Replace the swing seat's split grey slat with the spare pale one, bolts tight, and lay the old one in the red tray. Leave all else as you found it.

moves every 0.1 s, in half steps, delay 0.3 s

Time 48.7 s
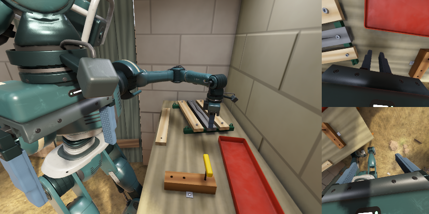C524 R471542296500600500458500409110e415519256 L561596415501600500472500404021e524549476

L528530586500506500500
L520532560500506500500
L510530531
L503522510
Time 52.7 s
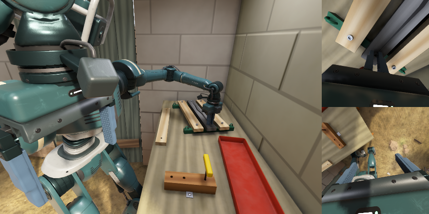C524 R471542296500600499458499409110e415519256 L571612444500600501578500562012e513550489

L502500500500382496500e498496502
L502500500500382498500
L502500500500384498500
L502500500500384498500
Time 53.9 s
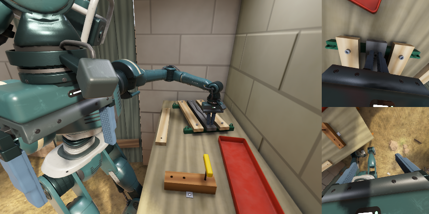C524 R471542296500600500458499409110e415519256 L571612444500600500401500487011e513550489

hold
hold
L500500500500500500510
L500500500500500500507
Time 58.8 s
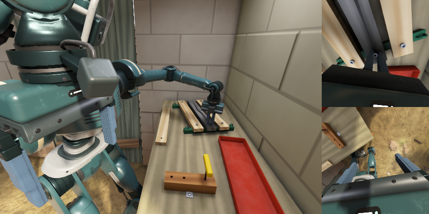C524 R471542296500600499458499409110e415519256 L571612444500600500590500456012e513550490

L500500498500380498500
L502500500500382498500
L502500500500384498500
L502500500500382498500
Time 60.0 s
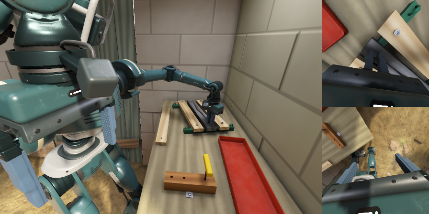C524 R471542296500600500458499409110e415519256 L571611444500600500434500576012e512550490

L500500500500382498500
L500500500500388498500
L500500500500430500500
L500500500500474500500
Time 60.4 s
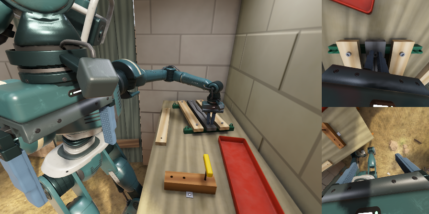C524 R471542296500600500458500409110e415519256 L571611444500600500401500510012e512551489

hold
hold
L500500500500500500510
L500500500500500500507
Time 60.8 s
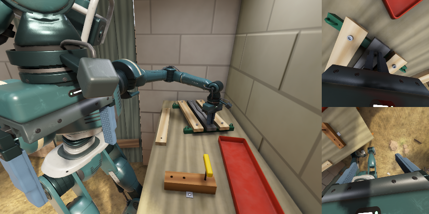C524 R471542296500600500458499409110e415519256 L571611444500600500414500448012e512551489

hold
hold
L500500500500508500500
L500500500500550500500
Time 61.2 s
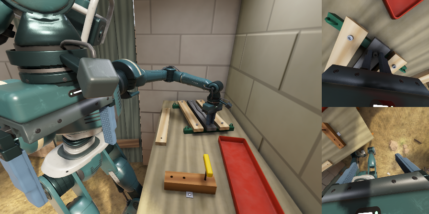C524 R471542296500600500458499409110e415519256 L571611444500600500414500448019e512551489

L500500500500592502500
L500500500500612502500e502490500
L500502500500618502500
L500500500500618500500
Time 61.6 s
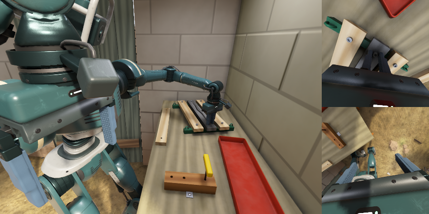C524 R471542296500600500458499409110e415519256 L571611444500600500408500462019e512551490

L500500500500616500500
L500500500500618502500
L500500502500618502500
L500500500500618502500
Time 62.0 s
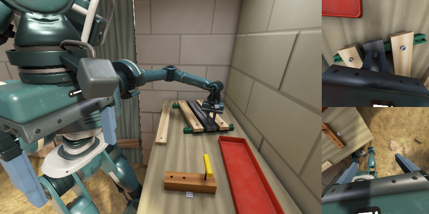C524 R471542296500600500458499409110e415519256 L571612444500600500410500544019e513550489

L500500500500618502500
L500500500500618502500
L500500500500618500500
L500500500498618500500
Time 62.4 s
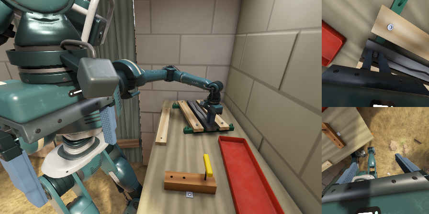C524 R471542296500600499458499409110e415519256 L571611444500600500477500597019e513550489

L500500500500618502500
L500500500500618502500e502496498
L500500500500618502500
L500500500500618502500
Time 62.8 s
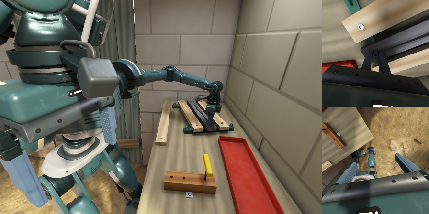C524 R471542296500600499458499409110e415519256 L571611444500600501551499586019e512551490

L500500500500618502500
L500500500500618502500
L500500500500618502500
L500500500500618502500
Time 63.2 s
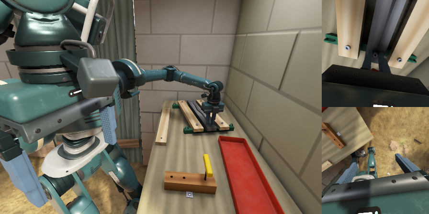C524 R471542296500600500458500409110e415519256 L571611444500600501600500505019e513550489

L500500500500618502500e502490500
L500500500500620502500
L500498500498618500500
L500500500500616502500
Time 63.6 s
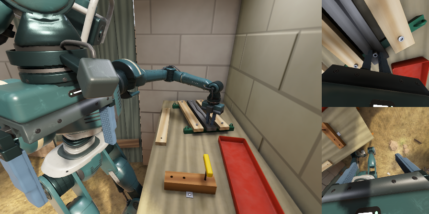C524 R471542296500600500458499409110e415519256 L571611444500600501568501427019e513550489

L500500500500608502481
L500500500500570500500
hold
L500500500500504500500
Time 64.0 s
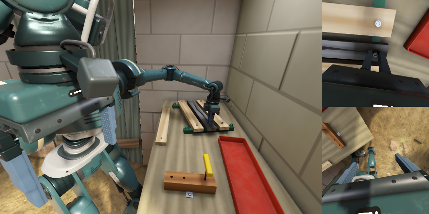C524 R471542296500600499458499409110e415519256 L571611444500600500487500401019e513549490

L500500500500492500500
L500500500500450500500
L500500500500406500500
L500500500500386500500
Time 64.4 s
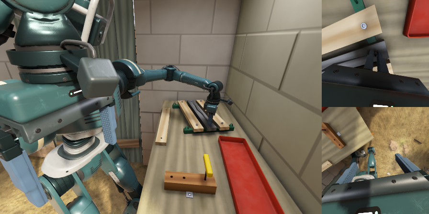C524 R471542296500600499458499409110e415519256 L571611444500600500457500410011e512549490

L500500500500384498500
L500500500500384498500
L500500500500382498500
L500500500500382498500e502496498
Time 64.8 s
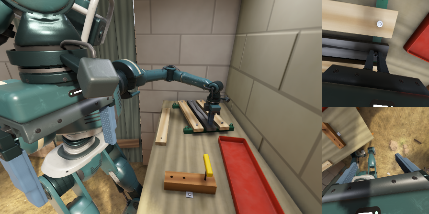C524 R471542296500600499458499409110e415519256 L571611444500600500502500400011e513550490

L500500500500382498500
L500500500500382498500
L500500500500382498500
L500500500500382498500
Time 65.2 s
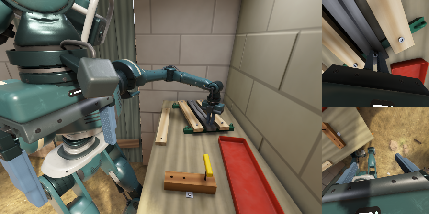C524 R471542296500600500458499409110e415519256 L571611444500600501584500446011e512550490

L500500500500384498500
L500500500500384498500
L500500500500382498500e500492502
L502500500500382498500
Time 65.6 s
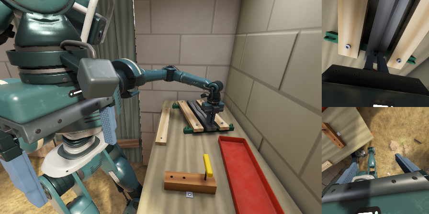C524 R471542296500600500458500409110e415518255 L571611444500600501598500520011e512550490

L502500500500382498500
L502500500500382498500
L502500500500384498500
L502500500502384498500
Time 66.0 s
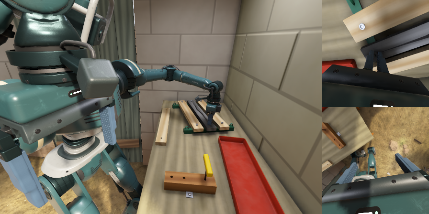C524 R471542296500600500458499409110e415519256 L571611444500600500538500593011e513549490

L502500500502382498500
L502500500500382498500
L502500500500382498500
L502500500500382498500
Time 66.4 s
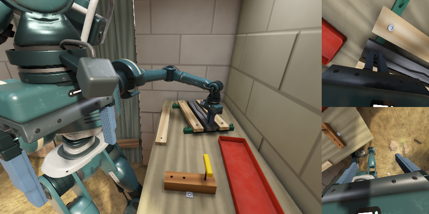C524 R471542296500600500458500409110e415519256 L571611444500600500453500588011e512550490

L502500500500380498500
L500500500500382498500e502492500
L500500500500390498500
L500500500500430498500
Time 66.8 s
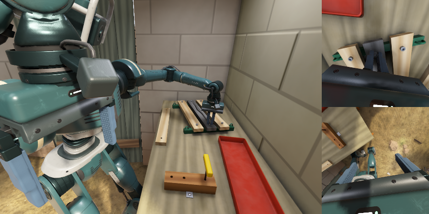C524 R471542296500600500458499409110e415519256 L571611444500600500402500521011e512551489

L500500500500474500500
hold
hold
L500500500500500500510
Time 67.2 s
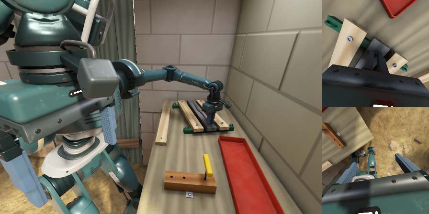C524 R471542296500600500458499409110e415519256 L571611444500600500413500450011e512550490

L500500500500500500507
hold
hold
L500500500500526500500
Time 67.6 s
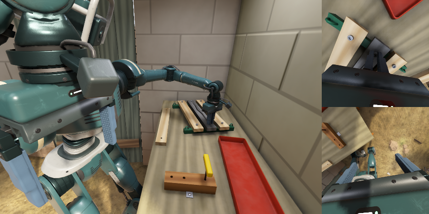C524 R471542296500600499458499409110e415519256 L571611444500600500414500448012e512550490

L500500500500574500500
L500500500500606502500
L500500500500616502500
L500500500500618502500
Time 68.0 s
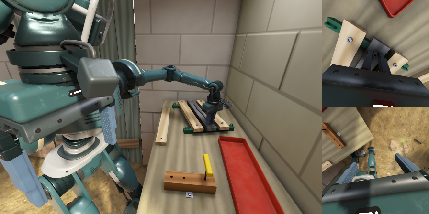C524 R471542296500600499458499409110e415519256 L571611444500600500408500461018e512550490

L500500500500618500500
L500500500500618500500
L500500500500618500500
L500500500500616502500
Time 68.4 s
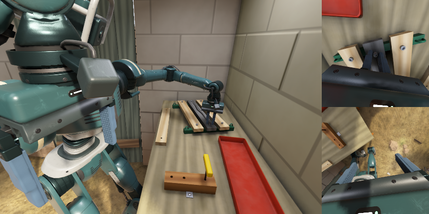C524 R471542296500600500458499409110e415519256 L571611444500600500411500545018e512550490

L500500500500618502500
L500500500500618502500e500496500
L500500500500618500500
L500500500500618500500
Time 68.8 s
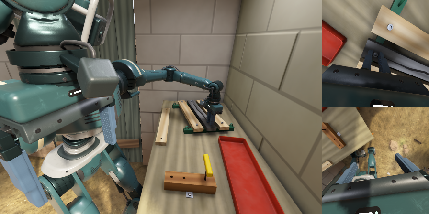C524 R471542296500600500458499409110e415519256 L571611444500600500477500597018e512551490

L500500500500618502500
L500500500500620502500
L500500500500618502500
L500500500500618502500e500496500
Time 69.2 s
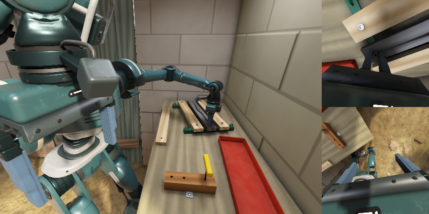C524 R471542296500600500458499409110e415519256 L571611444500600500560499580018e512550490

L500500500500616502500
L500500500500618500500
L500500500500618500500
L500500500500618502500
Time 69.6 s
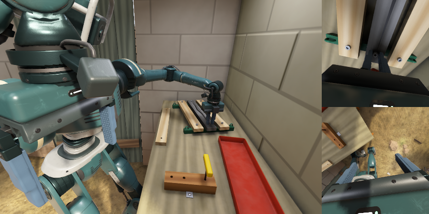C524 R471542296500600500458500409110e415519256 L571611444500600500600500505018e513550489

L500500500500618502500
L500500500500618502500
L500500500500618502500e502492500
L500500500500616502500
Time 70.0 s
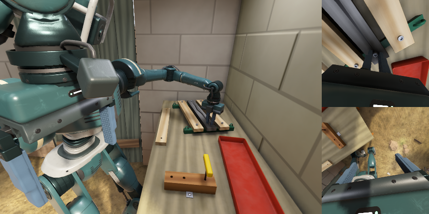C524 R471542296500600500458499409110e415518255 L571611444500600500568500427018e512550490

L502498500500618502500
L500500502500592502481
L500502500500546500500
L500500500
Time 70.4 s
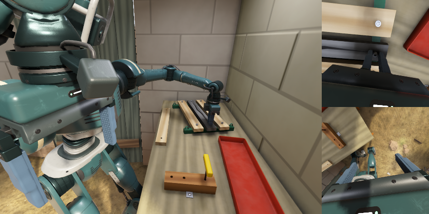C524 R471542296500600500458499409110e415519256 L571611444500600500488500401018e513549490

hold
L500500500500474500500
L500500500500426498500
L500500500500392498500
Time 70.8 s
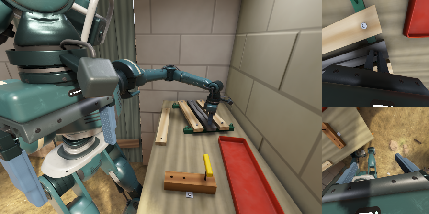C524 R471542296500600499458499409110e415519256 L571611444500600500458500409012e513549490

L500500500500382498500
L500500500500380500500
L500500500500380500500
L500500500500380498500
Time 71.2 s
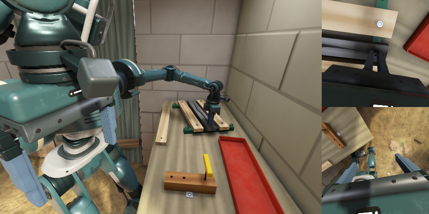C524 R471542296500600499458499409110e415519256 L571611444501600500503500400012e512550490

L500500500500380498500e502492500
L500500500500380498500
L500500500500380498500
L500500500500380498500
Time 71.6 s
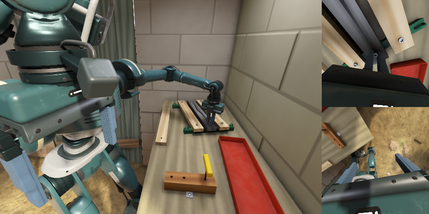C524 R471542296500600500458499409110e415519256 L571611444500600500579500439012e512550490

L500500500500380498500
L500500500500380498500
L500500500500380498500
L500500500500382498500
